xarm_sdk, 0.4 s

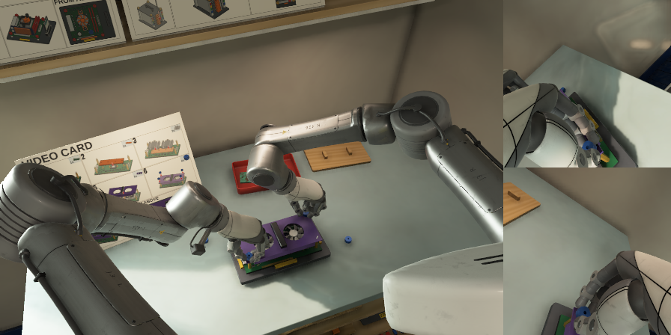R 605 -84 905, 0 0 -100, -19 -98 0, 8, tips 17 40 134, 26 65 135, 6 64 135, -11 46 60. L 525 99 904, 1 -1 -100, 20 98 0, 7, tips 17 -40 133, 25 -60 134, 6 -64 135, -11 -47 60. Base. Camera 33 223 1734, 67 -19 -72, -31 -95 -3
right.set_servo_cartesian([604.9, -83.6, 904.5, -179.8, 0.1, -11.1])
right.set_gripper_position(67)
right.move_thumb(16.8, 39.8, 133.8)
right.move_index(25.9, 64.7, 134.9)
right.move_middle(6.5, 63.7, 135.4)
right.move_ring(-10.7, 46.2, 59.9)
left.set_servo_cartesian([525.2, 99.0, 904.0, -179.8, 0.5, 168.6])
left.set_gripper_position(53)
left.move_thumb(16.8, -39.5, 133.1)
left.move_index(25.3, -60.2, 133.9)
left.move_middle(6.1, -64.3, 134.8)
left.move_ring(-10.8, -46.9, 60.2)
base.move(0.0, 0.0, 0.0)

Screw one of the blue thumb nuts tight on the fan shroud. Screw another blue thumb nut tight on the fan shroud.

right.set_servo_cartesian([606.9, -84.4, 904.9, -180.2, 0.0, -55.0])
right.set_gripper_position(81)
right.move_thumb(16.8, 38.6, 134.0)
right.move_index(26.0, 64.5, 134.7)
right.move_middle(6.6, 64.9, 135.5)
right.move_ring(-10.7, 46.1, 60.2)
left.set_servo_cartesian([528.7, 97.6, 904.1, -179.9, 0.0, 124.9])
left.set_gripper_position(63)
left.move_thumb(16.8, -38.2, 133.0)
left.move_index(24.1, -60.6, 133.8)
left.move_middle(5.7, -64.7, 134.6)
left.move_ring(-10.8, -46.2, 60.6)
base.move(0.1, 0.1, 0.0)
